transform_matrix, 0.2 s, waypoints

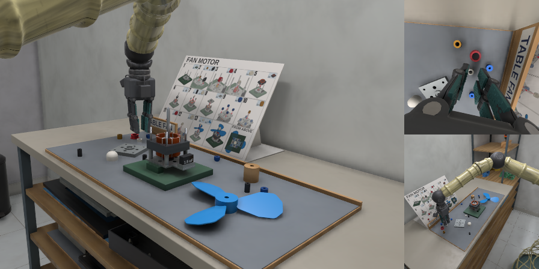R 883 76 61, 0 0 -100, 89 -46 0, 22. Camera 52 -647 326, 83 50 -26, 52 -85 3
matrix: 0.464 0.886 0.000 0.883 0.886 -0.464 -0.002 0.076 -0.002 0.001 -1.000 0.061; gripper: 0.022

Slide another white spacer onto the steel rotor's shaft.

matrix: 0.465 0.886 0.000 0.881 0.886 -0.465 -0.002 0.078 -0.002 0.001 -1.000 0.048
